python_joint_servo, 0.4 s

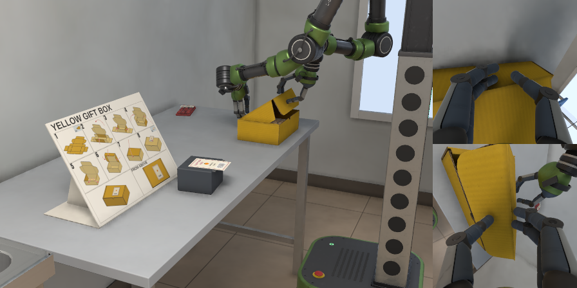R joints -57 -13 114 -5 -98 60, 352 19 176, 71 -5 -70, 70 -5 71, 31, tips 0 -28 146, 12 23 146, -12 18 144. L joints -8 19 55 65 -82 82, 522 2 80, -11 -40 -91, -2 -91 40, 20, tips 0 19 145, 12 -18 146, -12 -19 147. Torso joints 768. Base. Camera -177 1975 632, 37 -88 -31, -92 -39 0
right.servo_j([-0.986, -0.226, 1.985, -0.079, -1.713, 1.044])
right.gripper.move(0.031)
right.move_thumb(0.000, -0.028, 0.146)
right.move_index(0.012, 0.023, 0.146)
right.move_middle(-0.012, 0.018, 0.144)
left.servo_j([-0.137, 0.327, 0.959, 1.140, -1.428, 1.430])
left.gripper.move(0.020)
left.move_thumb(0.000, 0.019, 0.145)
left.move_index(0.012, -0.018, 0.146)
left.move_middle(-0.012, -0.019, 0.147)
torso.move(0.768)
base.move(0.000, 0.000, 0.000)

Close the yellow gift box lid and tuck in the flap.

right.servo_j([-1.063, -0.258, 1.909, -0.203, -1.555, 1.127])
right.gripper.move(0.032)
right.move_thumb(0.000, -0.026, 0.145)
right.move_index(0.012, 0.024, 0.146)
right.move_middle(-0.012, 0.024, 0.147)
left.servo_j([-0.138, 0.314, 0.977, 1.139, -1.429, 1.445])
left.move_index(0.012, -0.018, 0.147)
left.move_middle(-0.012, -0.017, 0.146)
